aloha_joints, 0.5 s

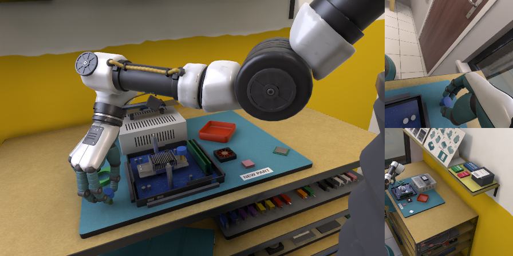R joints 34 8 62 43 -92 -81, 527 -199 46, 0 0 -100, 17 99 0, 17, tips 15 31 124, 24 62 125, 7 63 125, -10 43 56, -22 42 51. Torso joints 455. Base. Camera 233 118 356, 28 -86 -42, -96 -27 -7
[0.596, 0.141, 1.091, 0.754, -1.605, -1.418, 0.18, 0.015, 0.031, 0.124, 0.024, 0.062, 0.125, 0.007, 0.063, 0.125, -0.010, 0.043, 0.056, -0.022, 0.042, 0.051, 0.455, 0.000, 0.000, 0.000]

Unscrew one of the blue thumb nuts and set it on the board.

[0.599, 0.141, 1.076, 0.754, -1.596, -1.428, 0.02, 0.016, 0.041, 0.121, 0.023, 0.056, 0.123, 0.006, 0.057, 0.123, -0.011, 0.043, 0.056, -0.021, 0.041, 0.052, 0.455, 0.000, 0.000, 0.000]
